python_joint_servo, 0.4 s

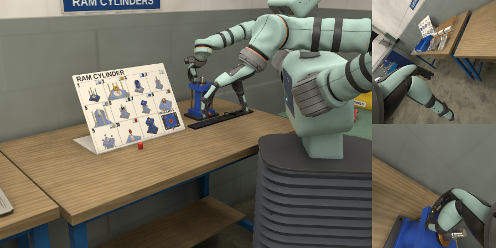R joints 120 100 -118 114 -142 96 -103, 467 -473 155, 0 0 -100, 41 -91 0, 3, tips 15 28 90, 15 51 91, 5 37 62. L joints 74 147 -50 132 129 -69 57, 328 436 308, 0 0 -100, -94 -35 0, 81, tips 13 10 103, 18 -89 104, 3 -90 105. Torso joints 203. Base. Camera 346 1295 576, 8 -94 -33, -100 -9 1
right.servo_j([2.094, 1.738, -2.064, 1.995, -2.484, 1.673, -1.794])
right.gripper.move(0.003)
right.move_thumb(0.015, 0.028, 0.090)
right.move_index(0.015, 0.051, 0.091)
right.move_middle(0.005, 0.037, 0.062)
left.servo_j([1.284, 2.566, -0.869, 2.296, 2.249, -1.208, 0.998])
left.gripper.move(0.081)
left.move_thumb(0.013, 0.010, 0.103)
left.move_index(0.018, -0.089, 0.104)
left.move_middle(0.003, -0.090, 0.105)
torso.move(0.203)
base.move(0.000, 0.000, 0.000)

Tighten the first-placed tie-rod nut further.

right.servo_j([2.126, 1.663, -2.110, 1.943, -2.463, 1.785, -1.675])
right.gripper.move(0.000)
right.move_thumb(0.017, 0.045, 0.080)
right.move_index(0.019, 0.033, 0.080)
right.move_middle(0.005, 0.037, 0.058)
left.servo_j([1.284, 2.566, -0.869, 2.296, 2.250, -1.209, 0.998])
